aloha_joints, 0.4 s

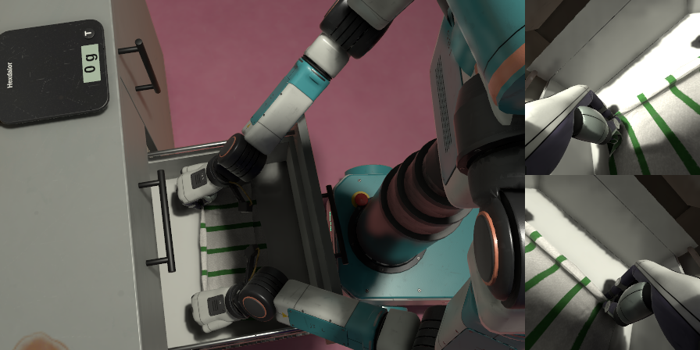R joints 19 14 -54 68 -16 -38 58, 446 -41 369, 0 0 -100, 99 17 0, 0, tips 16 41 122, 22 53 121, 4 49 124, -12 47 120, -27 48 105. L joints 1 16 -25 78 -20 -36 53, 410 181 367, 0 0 -100, -99 -17 0, 0, tips 21 -54 118, 15 -64 123, 5 -38 118, -12 -48 119, -28 -50 106. Torso joints 261. Camera 311 282 1497, 0 -32 -95, -100 1 0
[0.018, 0.272, -0.429, 1.369, -0.349, -0.635, 0.919, 0.00, 0.021, -0.054, 0.118, 0.015, -0.064, 0.123, 0.005, -0.038, 0.118, -0.012, -0.048, 0.119, -0.028, -0.050, 0.106, 0.339, 0.251, -0.939, 1.192, -0.276, -0.659, 1.014, 0.00, 0.016, 0.041, 0.122, 0.022, 0.053, 0.121, 0.004, 0.049, 0.124, -0.012, 0.047, 0.120, -0.027, 0.048, 0.105, 0.261]

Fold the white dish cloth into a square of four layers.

[0.024, 0.273, -0.430, 1.367, -0.343, -0.638, 0.915, 0.47, 0.015, -0.016, 0.122, 0.020, -0.080, 0.123, 0.003, -0.078, 0.124, -0.013, -0.077, 0.120, -0.029, -0.078, 0.107, 0.344, 0.252, -0.938, 1.192, -0.269, -0.661, 1.010, 0.47, 0.015, 0.015, 0.121, 0.021, 0.078, 0.123, 0.004, 0.077, 0.123, -0.013, 0.078, 0.120, -0.028, 0.079, 0.107, 0.261]
